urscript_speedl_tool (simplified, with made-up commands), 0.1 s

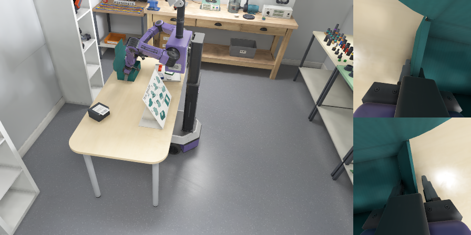R -369 1279 2221, -26 96 12, 15 -8 98, 50. L -403 1295 1988, -25 97 4, 15 0 99, 13. Base. Camera 1315, 4 66 75, 100 -6 0

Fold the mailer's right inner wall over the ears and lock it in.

right: speedl(in_tool([0.000, 0.000, 0.000, 0.00, 0.00, 0.00]), a=5)
right: rq_move(121)
left: speedl(in_tool([0.000, 0.000, 0.000, 0.00, 0.00, 0.00]), a=5)
left: rq_move(245)
set_base([0.000, 0.000, 0.00])
